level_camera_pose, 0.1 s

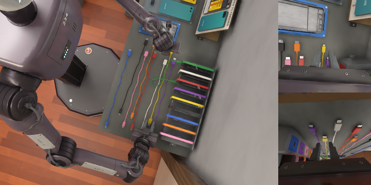R 43 1299 -11, 26 71 65, -95 8 29, 24. L 147 1275 347, 27 95 13, 93 -22 -29, 21. Base. Camera 1334, 0 99 10, 100 0 0
R511825247526571565405508529024 L537819337527595513593478471021 B500500500

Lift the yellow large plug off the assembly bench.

R511828247523572565405504529024
